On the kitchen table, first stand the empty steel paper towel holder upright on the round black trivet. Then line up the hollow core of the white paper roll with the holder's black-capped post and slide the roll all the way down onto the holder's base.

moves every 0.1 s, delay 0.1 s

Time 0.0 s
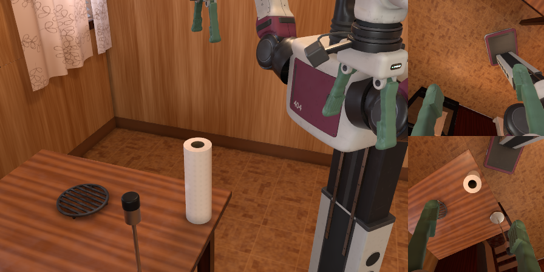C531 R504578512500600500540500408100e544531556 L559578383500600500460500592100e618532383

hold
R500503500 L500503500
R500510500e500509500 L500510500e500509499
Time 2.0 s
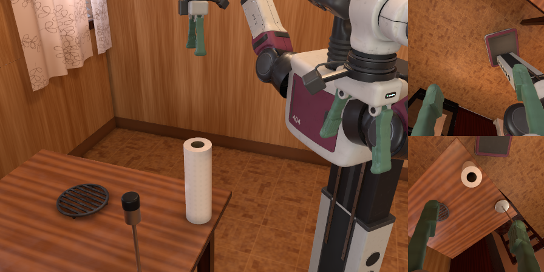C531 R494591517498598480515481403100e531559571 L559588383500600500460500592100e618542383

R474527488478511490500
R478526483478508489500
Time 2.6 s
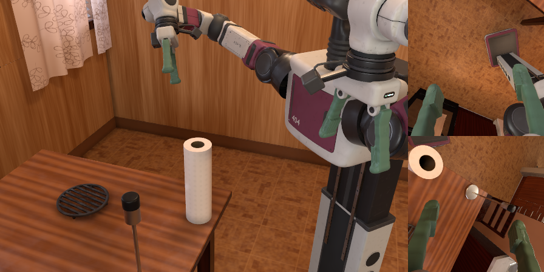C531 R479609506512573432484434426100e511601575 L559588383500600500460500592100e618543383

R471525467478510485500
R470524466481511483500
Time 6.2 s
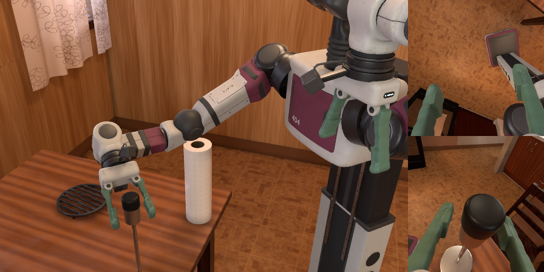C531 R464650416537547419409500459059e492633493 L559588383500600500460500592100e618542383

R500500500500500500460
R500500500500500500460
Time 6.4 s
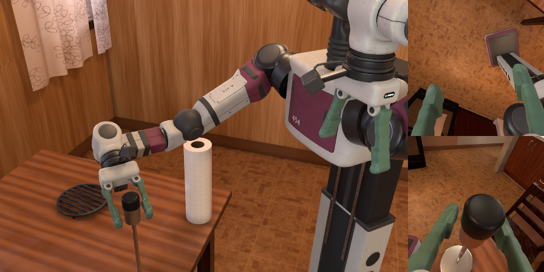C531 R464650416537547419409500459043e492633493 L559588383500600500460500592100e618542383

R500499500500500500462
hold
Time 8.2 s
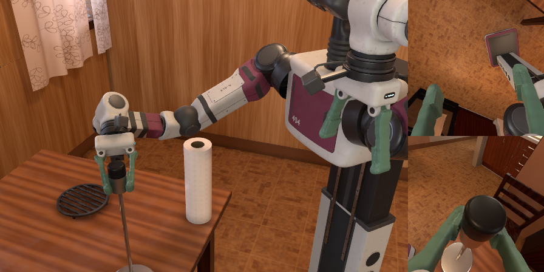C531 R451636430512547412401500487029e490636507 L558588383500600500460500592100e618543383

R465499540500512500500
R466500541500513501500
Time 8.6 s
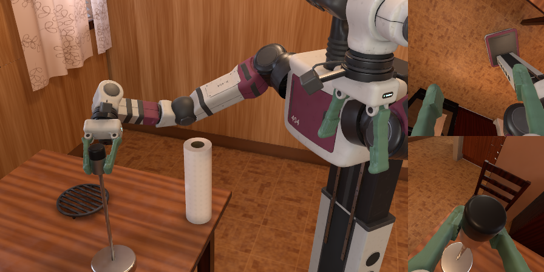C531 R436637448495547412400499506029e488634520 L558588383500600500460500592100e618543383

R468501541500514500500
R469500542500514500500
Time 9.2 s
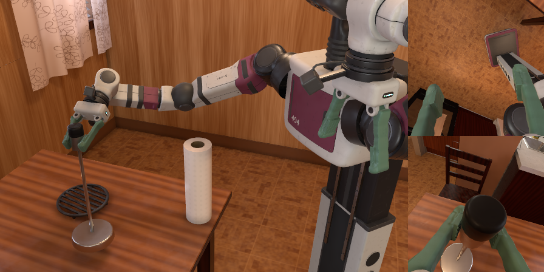C531 R415638478466547418407500538029e489629536 L558588383500600500460500592100e618543383

R476501548500517500500
R478500548500518500500
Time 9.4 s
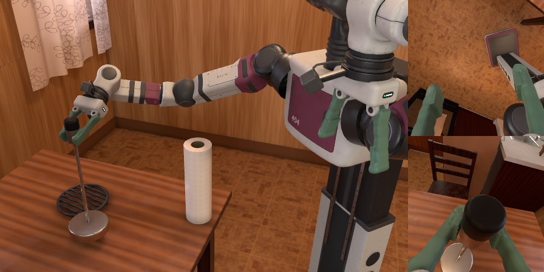C531 R410638489456547423413500550029e490628541 L558588383500600500460500592100e618543383

R480500548500518500500
R482501548500518500500
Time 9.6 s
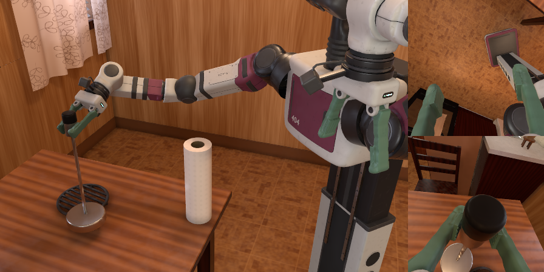C531 R405639500446547430421500561029e492627545 L558588383500600500460500592100e618543383

R482501548500518500500
R482500546500518500500
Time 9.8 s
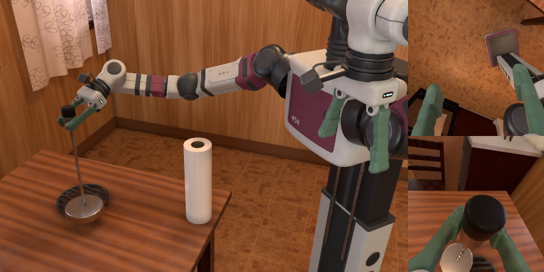C531 R401639511437546438430500571029e494627549 L558588383500600500460500592100e618543383

R482500543500517500500
R484500536500513500500
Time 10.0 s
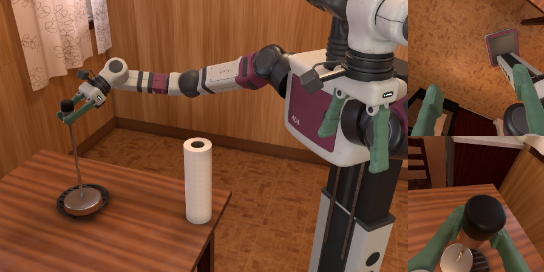C531 R397640521429546447440500580029e494625551 L558588383500600500460500592100e618543383

R486499527501510500500
R490499518500507500500
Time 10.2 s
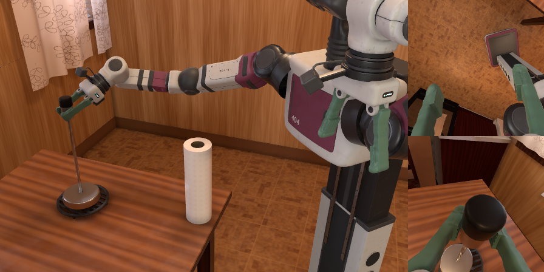C531 R394640527425547452446500584029e493624551 L558588383500600500460500592100e618543383

R495498510500504500500
R499498504
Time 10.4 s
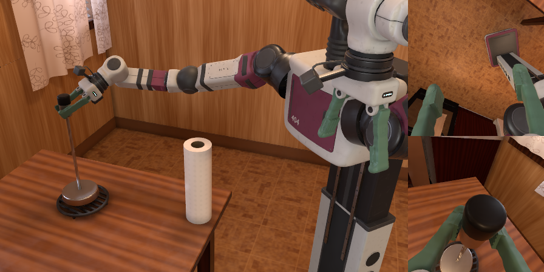C531 R392640530424547455449500586029e493623550 L558588383500600500460500592100e618543383

hold
hold
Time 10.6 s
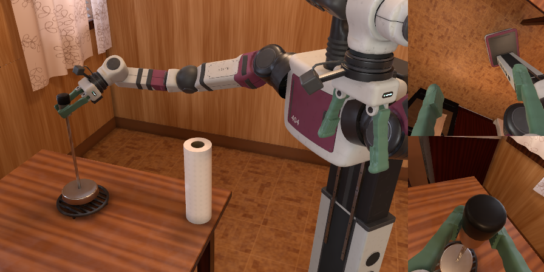C531 R392640530424547455449500586029e493622550 L558588383500600500460500592100e618543383

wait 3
R502498499
hold
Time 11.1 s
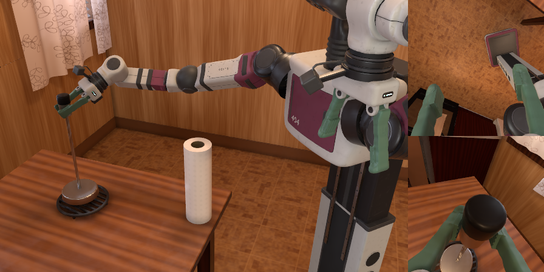C531 R392640530424547455449500586029e493623550 L558588383500600500460500592100e618542383

hold
hold
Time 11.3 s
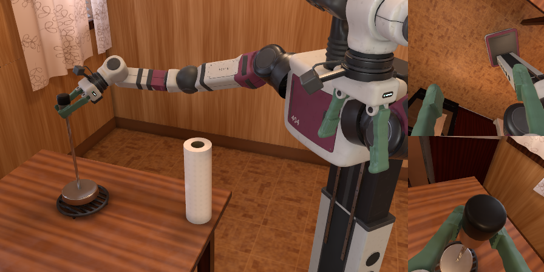C531 R392640530424547455449500586029e493623550 L558588383500600500460500592100e618542383

R502502499
R502506499501500500500
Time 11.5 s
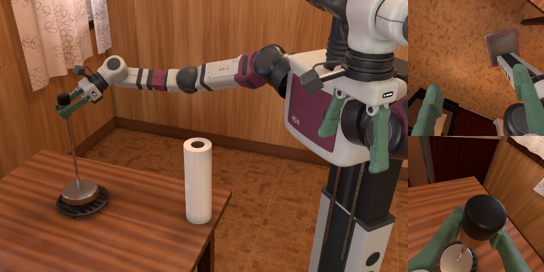C531 R392641530424547455449500586029e493623550 L558588383500600500460500592100e618542383

R502508499
R501508500501500499500
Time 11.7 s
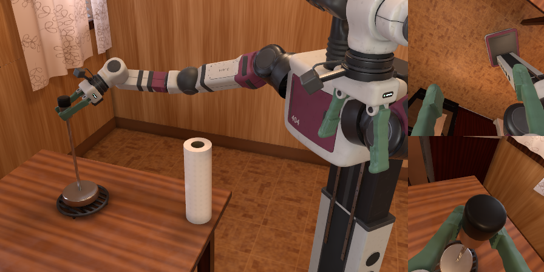C531 R392643530424547455449499586029e493624550 L558588383500600500460500592100e618542383

R501507500
R501504500
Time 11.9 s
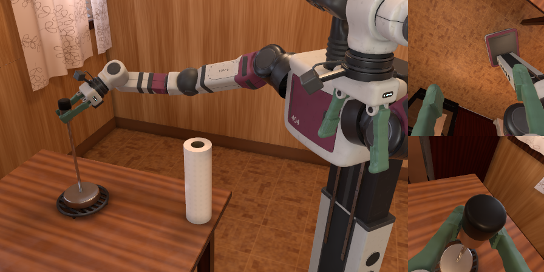C531 R392645530424548456449499586029e493624549 L558588383500600500460500592100e618542383

R502502500
R502501500500500500536
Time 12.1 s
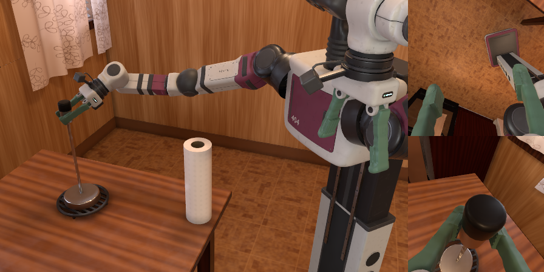C531 R392646530424548456449499586029e493625549 L558588383500600500460500592100e618542383

hold
hold
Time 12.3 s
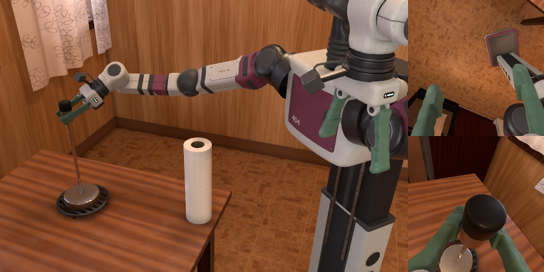C531 R392646530424547456449499586029e493625549 L559588383500600500460500592100e618542383

R500501500
hold
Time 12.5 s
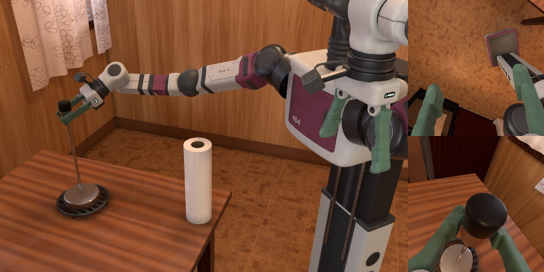C531 R392646530424548456449499586039e493625549 L559588383500600500460500592100e618543383

hold
hold
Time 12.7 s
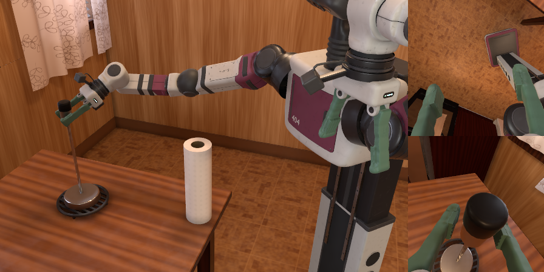C531 R392646530424548455449499586056e493625549 L558588383500600500460500592100e618543383

hold
hold
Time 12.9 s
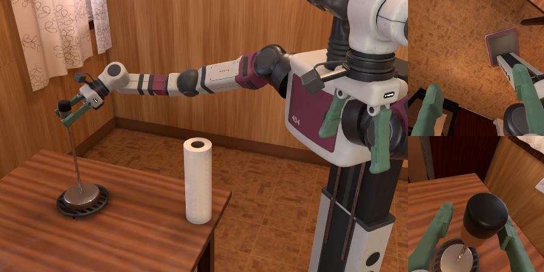C531 R392646530424548455449499586065e493625549 L559588383500600500460500592100e618543383

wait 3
R499500500
R499501500
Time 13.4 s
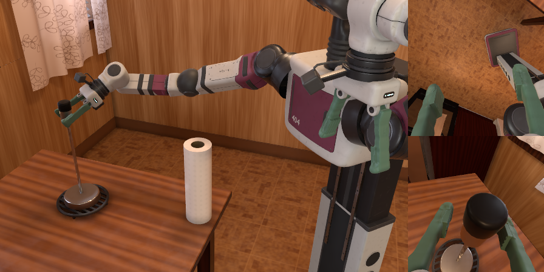C531 R392646530424548456449499586065e493625549 L559588383500600500460500592100e618543383

hold
hold
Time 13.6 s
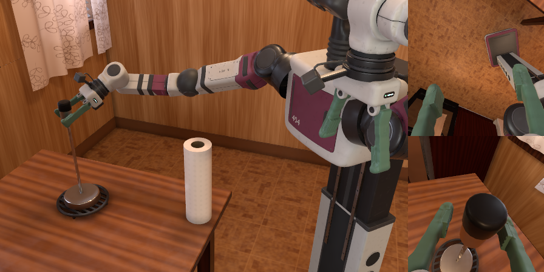C531 R392646530424548455449499586065e493625549 L559588383500600500460500592100e618542383

R503499502500500500535
R506497504
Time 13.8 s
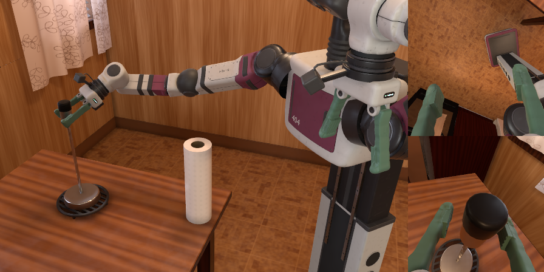C531 R392646530424548455449499586065e493625549 L559588383500600500460500592100e618542383

R510493507
R516489510
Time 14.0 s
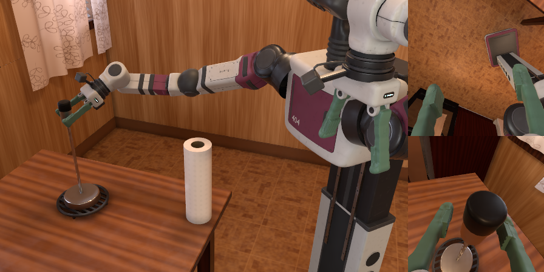C531 R394645531424548456449499586066e495625552 L558588383500600500460500592100e618542383

R526486515
R535487517499496499500
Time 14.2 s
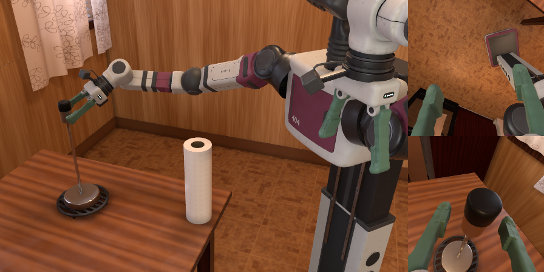C531 R398642533424548456449499586079e500626559 L558588383500600500460500592100e618542383

R542497509497489498500
R545509501496484497500
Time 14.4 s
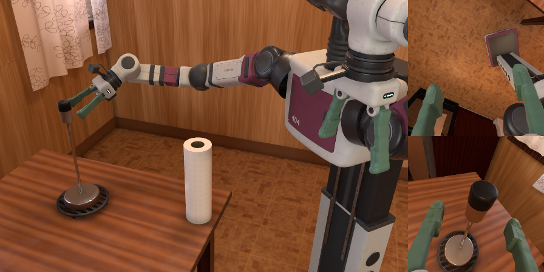C531 R407640537426548452446500584097e507625567 L559588383500600500460500592100e618542383

R546518497495480497500
R546523495494478498500
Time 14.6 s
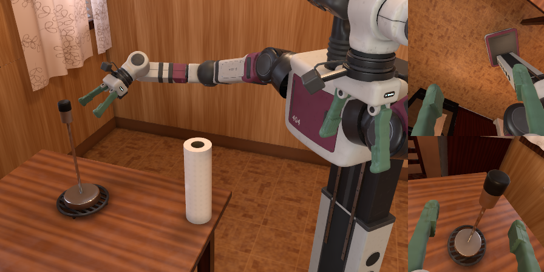C531 R417643536435548442435504576100e513626571 L559588383500600500460500592100e618542383

R547524496493479499500
R548522498492480500500
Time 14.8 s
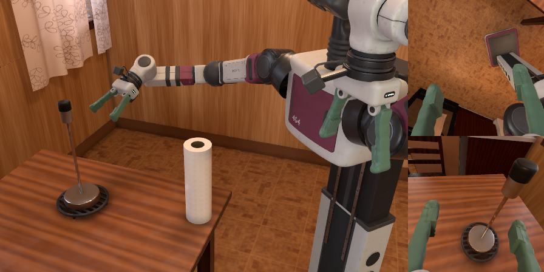C531 R427648535446546430424509564100e518628574 L559588383500600500460500592100e618543383

R550520500491482502500
R551519500491483503500
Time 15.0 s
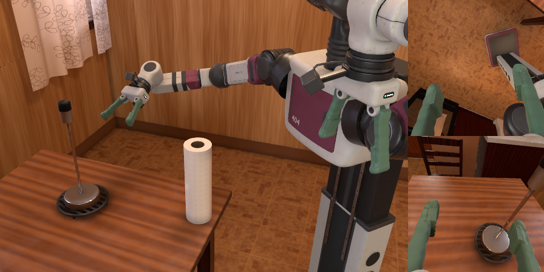C531 R438653535456541420416512552100e524631576 L558588383500600500460500592100e618543383

R551518501491483503500
R550516501490485504500
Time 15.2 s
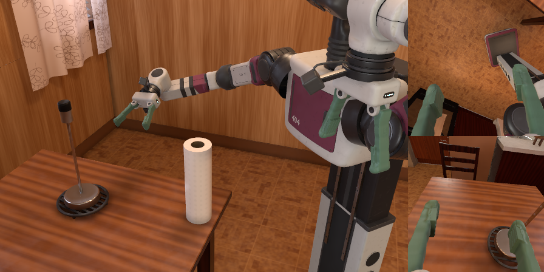C531 R449657535465535413410513541100e529633577 L559588383500600500460500592100e618542383

R550515500490486505500
R551515500490487505500
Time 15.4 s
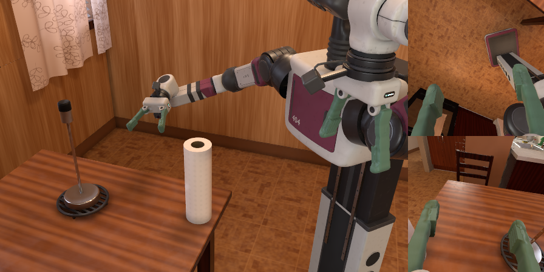C531 R460661535474527407405512530100e535636578 L559588383500600500460500592100e618542383

R551514499490488506500
R551513498490489506500
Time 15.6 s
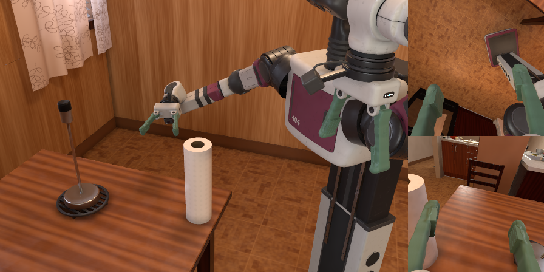C531 R472664534482519404403510521100e540638578 L558588383500600500460500592100e618542383

R547511497490491506500
R542510496491493505500
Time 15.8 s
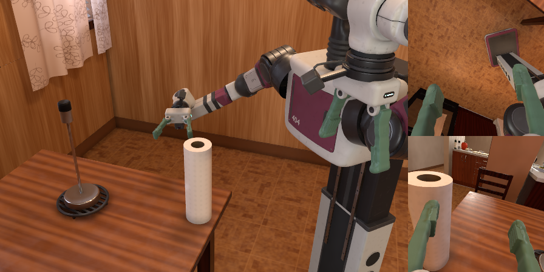C531 R483667534488511401401507513100e546641577 L559588383500600500460500592100e618542383

R535508495493494504500
R526506496495495504500
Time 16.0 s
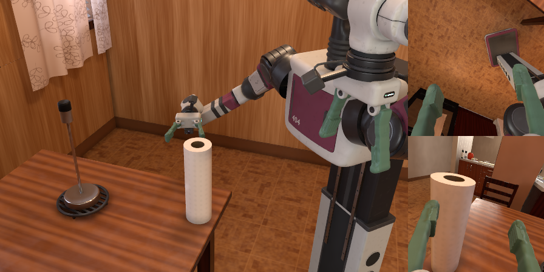C531 R491669533492505400400504508100e551643577 L559588383500600500460500592100e618542383

R517504497497496503500
R510502498498498501500
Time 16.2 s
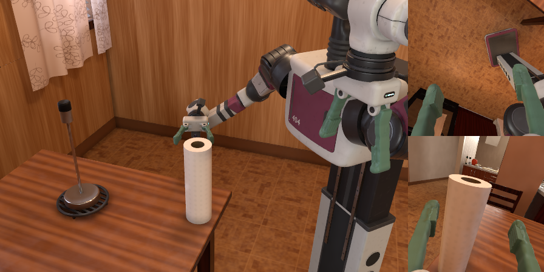C531 R496670532495501400400501505100e553644576 L559588383500600500460500592100e618542383

R505501499
hold
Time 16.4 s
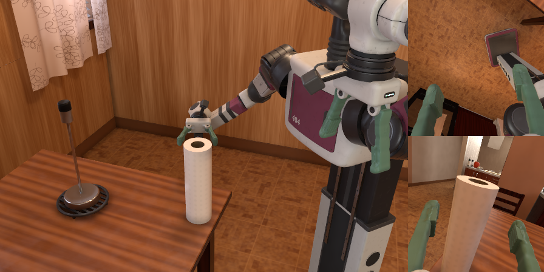C531 R498670531496500400400501504100e554644576 L559588383500600500460500592100e618542383

R500500500500499501500
hold
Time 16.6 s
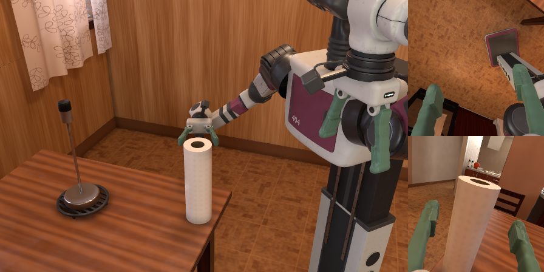C531 R498670531496500400400500504100e553644576 L559588383500600500460500592100e618543383

R500500500500500500500
R500500499
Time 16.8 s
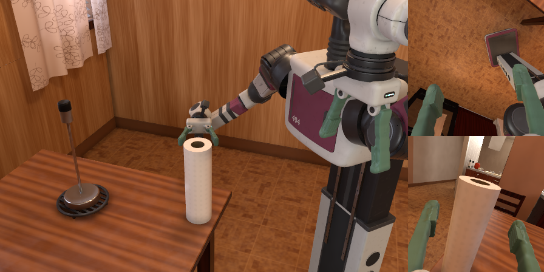C531 R498670531497500400400500503100e553644576 L559588383500600500460500592100e618543383

R500500495
R500500490
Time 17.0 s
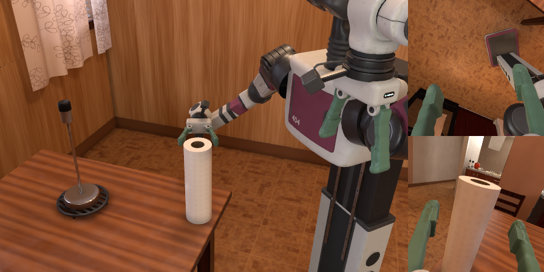C531 R498670530497500400400500503100e553645576 L559588383500600500460500592100e618543383

R500500482
R500500475
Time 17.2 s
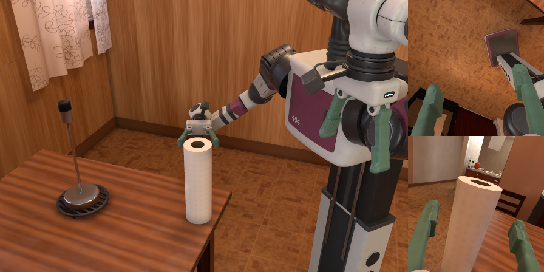C531 R498670527497500400400500503100e554646575 L559588383500600500460500592100e618542383

R500500471
R500500470
